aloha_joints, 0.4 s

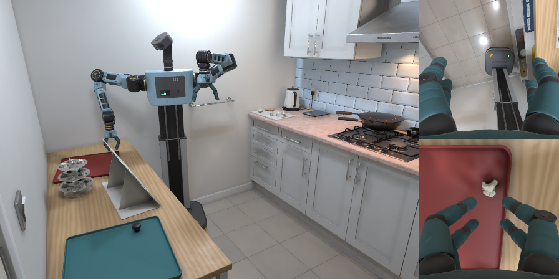R joints 68 126 -131 133 -130 40 104, 109 -427 74, 0 0 -100, -12 99 0, 34, tips 18 -25 131, 19 25 131, -19 25 131, -19 -25 131. L joints 122 32 -105 79 -64 98 -45, 514 161 458, 0 0 -100, 0 -100 0, 112, tips 19 66 131, 19 -66 131, -19 -66 131, -19 66 131. Torso joints 873. Base. Camera 2049 -121 760, -93 18 -33, 20 98 -3
[2.133, 0.554, -1.839, 1.378, -1.115, 1.705, -0.781, 1.00, 0.019, 0.066, 0.131, 0.019, -0.066, 0.131, -0.019, -0.066, 0.131, -0.019, 0.066, 0.131, 1.184, 2.205, -2.287, 2.326, -2.264, 0.704, 1.809, 0.30, 0.018, -0.025, 0.131, 0.019, 0.025, 0.131, -0.019, 0.025, 0.131, -0.019, -0.025, 0.131, 0.873, 0.000, 0.000, 0.000]

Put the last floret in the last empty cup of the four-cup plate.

[2.133, 0.555, -1.839, 1.378, -1.115, 1.705, -0.781, 1.00, 0.019, 0.066, 0.131, 0.019, -0.066, 0.131, -0.019, -0.066, 0.131, -0.019, 0.066, 0.131, 1.248, 2.035, -2.443, 2.191, -2.380, 0.606, 2.055, 0.24, 0.018, -0.023, 0.131, 0.019, 0.023, 0.131, -0.019, 0.023, 0.131, -0.019, -0.023, 0.131, 0.873, 0.000, 0.000, 0.000]
